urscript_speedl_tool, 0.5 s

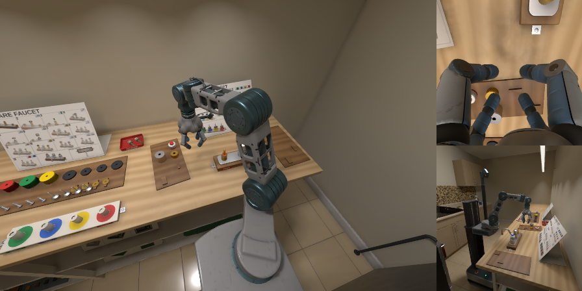R -125 535 526, 0 100 0, -47 0 -88, 53, tips 0 -36 157, 36 0 157, 0 36 158, -36 0 157. Base. Head -16 47. Camera 683, 0 73 68, 100 0 0

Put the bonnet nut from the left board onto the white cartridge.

speedl(in_tool([-0.193, 0.065, 0.082, 0.00, 0.00, 0.00]), a=5)
rq_move(171)
set_thumb([0.000, 0.000, 0.000])
set_index([0.000, 0.000, 0.000])
set_middle([0.000, 0.000, 0.000])
set_ring([0.000, 0.000, 0.000])
set_base([0.000, 0.000, 0.000])
set_head([0.00, 0.00])
